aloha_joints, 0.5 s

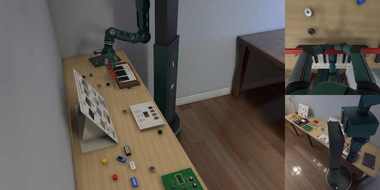R joints -54 -8 123 29 -84 133, 214 273 99, 5 5 -100, 25 -97 -3, 19, tips 0 -16 151, 13 8 151, -20 11 153. Torso joints 756. Base. Camera -739 1554 954, 39 -72 -58, -89 -45 -3
[-0.945, -0.140, 2.150, 0.509, -1.470, 2.330, 0.13, 0.000, -0.016, 0.151, 0.013, 0.008, 0.151, -0.020, 0.011, 0.153, 0.756, 0.000, 0.000, 0.000]

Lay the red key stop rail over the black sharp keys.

[-0.983, -0.288, 2.215, 0.495, -1.373, 2.316, 0.03, 0.000, -0.011, 0.149, 0.006, 0.004, 0.147, -0.007, 0.004, 0.147, 0.756, 0.000, 0.000, 0.000]
